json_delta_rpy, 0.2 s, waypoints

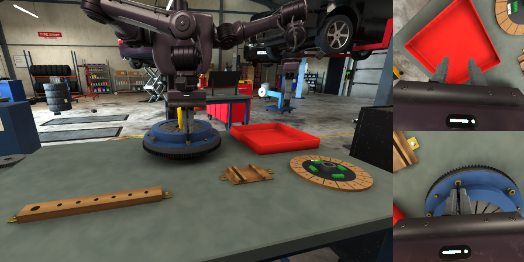R 516 -62 966, 0 0 -100, -26 -97 0, 5. L 433 347 1045, 0 0 -100, 77 -64 0, 37. Base. Camera 1073 -164 1135, -93 21 -29, 23 97 -1

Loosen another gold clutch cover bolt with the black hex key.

{"right": {"position": {"x": 0.4, "y": -3.2, "z": 0.3}, "rotation": {"roll": 0.4, "pitch": 1.3, "yaw": 16.8}, "grip": 0.00}, "left": {"position": {"x": 0.1, "y": 0.2, "z": 0.0}}}
